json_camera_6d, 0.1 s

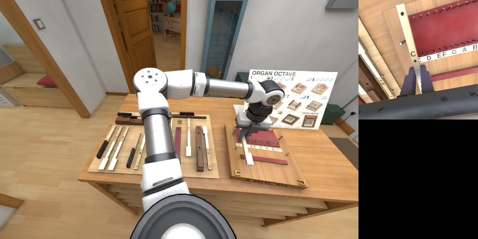R 281 74 569, 0 70 71, 98 12 -12, 11. Base. Camera 1459, 0 -70 -71
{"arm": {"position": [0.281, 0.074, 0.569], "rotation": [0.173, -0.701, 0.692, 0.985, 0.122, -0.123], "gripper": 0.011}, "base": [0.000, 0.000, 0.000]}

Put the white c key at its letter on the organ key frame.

{"arm": {"position": [0.282, 0.080, 0.574], "rotation": [0.164, -0.702, 0.693, 0.986, 0.116, -0.117], "gripper": 0.000}, "base": [0.000, 0.000, 0.000]}
